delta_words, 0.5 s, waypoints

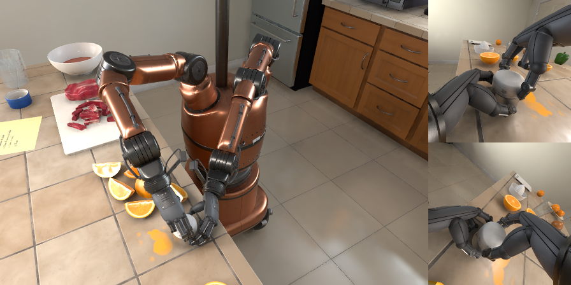R -79 640 460, 18 98 8, 42 0 -91, 58, tips 12 4 105, 20 76 105, 5 74 105, -9 34 55. L -70 676 465, -75 48 -45, -49 7 87, 56, tips 12 -7 105, 20 -76 105, 5 -75 105, -9 -36 47. Camera 694, 0 63 77, 100 0 0

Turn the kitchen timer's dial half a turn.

R right 1 down 1 cw 15 close 18t501524497i499486499m500486498r500500496 L right 0 close 15t503478497i499511500m500512499r500500500
